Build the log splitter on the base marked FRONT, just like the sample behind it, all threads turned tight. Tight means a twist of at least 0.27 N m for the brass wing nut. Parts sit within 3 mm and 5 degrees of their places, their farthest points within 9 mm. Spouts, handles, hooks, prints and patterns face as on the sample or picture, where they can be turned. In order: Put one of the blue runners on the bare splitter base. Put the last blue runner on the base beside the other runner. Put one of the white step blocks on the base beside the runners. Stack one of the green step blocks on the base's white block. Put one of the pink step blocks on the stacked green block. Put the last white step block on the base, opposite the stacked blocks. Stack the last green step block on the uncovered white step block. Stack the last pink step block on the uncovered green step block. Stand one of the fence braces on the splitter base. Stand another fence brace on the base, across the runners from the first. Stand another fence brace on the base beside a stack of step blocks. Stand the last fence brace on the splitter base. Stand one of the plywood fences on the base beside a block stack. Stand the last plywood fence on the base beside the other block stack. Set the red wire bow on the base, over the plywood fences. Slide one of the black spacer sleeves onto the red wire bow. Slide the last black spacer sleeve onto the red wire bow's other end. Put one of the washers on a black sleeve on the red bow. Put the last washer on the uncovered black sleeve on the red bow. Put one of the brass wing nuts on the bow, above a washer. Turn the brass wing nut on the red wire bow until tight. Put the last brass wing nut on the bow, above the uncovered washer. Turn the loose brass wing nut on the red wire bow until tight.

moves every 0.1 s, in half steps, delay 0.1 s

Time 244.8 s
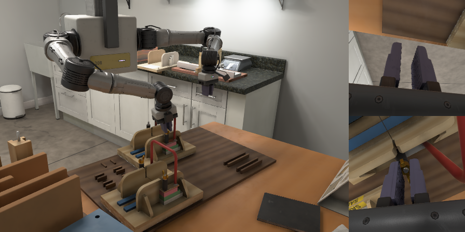C522 R497638558514597520594481528012e418570520 L546617622500600500424500434018e557556702

R500500500515610522500e499494499
R500500500515612522500
R500500500516612523500
R500500500518612522500
R500500500516612521500
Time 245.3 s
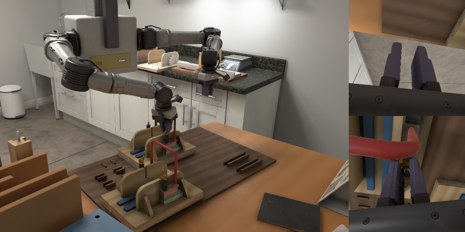C522 R497638558513597520574504433012e418570520 L546617622500600500424500434018e557556702

R500500500515610522500e500496500
R499500501516610523500
R499500501516612523500
R499502501515612522500
R500500500515610522500e499496499
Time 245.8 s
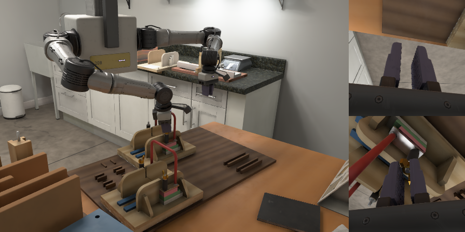C522 R497638558514597520479522405012e418570520 L546617622500600500424500434018e557556702

R500500500516610521500
R500500500518612522500
R500498500515600519500
R500488500506536508500
R500476500494464495500
